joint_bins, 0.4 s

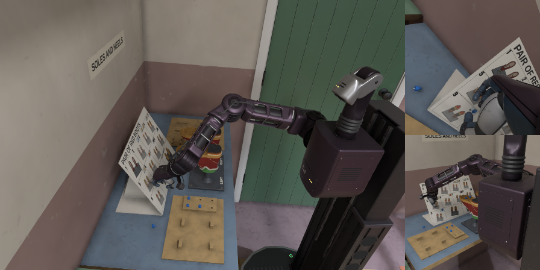R joints 102 12 -125 73 70 -66 81, 628 -85 906, -7 -22 -97, 97 -25 -1, 13, tips 14 21 91, 14 58 92, 6 36 63, -8 34 55, -19 34 49. Torso joints 628. Base. Camera 585 691 1676, -10 -82 -56, -100 8 6

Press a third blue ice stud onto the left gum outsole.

104 125 145 120 92 136 85 43 128 128 128 128 128 128 128 128 128 128 128 128 128 128 128 128 128 128 128
